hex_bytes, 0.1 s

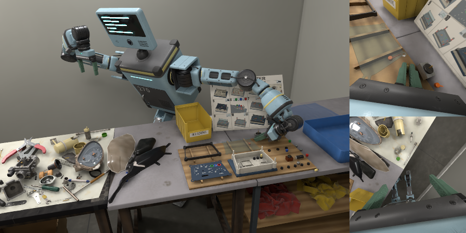R -505 417 1419, 0 100 0, -81 0 59, 110. L 382 767 1182, -65 63 43, 55 0 84, 9. Base. Camera 792, -3 46 89, 100 7 0

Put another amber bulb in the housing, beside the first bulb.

8008008008008008000008707DB7907F67B87C8F1F800800800
